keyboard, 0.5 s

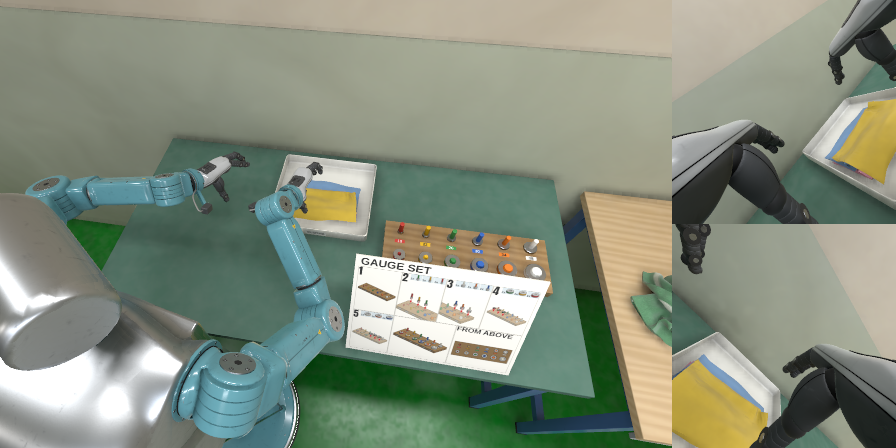R -88 818 609, 25 92 31, 28 -37 89, 96, tips 15 -13 123, 21 101 126, 4 106 125. L -306 817 645, 23 93 30, -45 38 -81, 96, tips 15 12 123, 22 -105 124, 4 -106 126. Base. Camera 1834, -2 86 52, 100 2 0

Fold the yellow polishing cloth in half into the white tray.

R> a20 r13 s20 L> a27 r13 s20
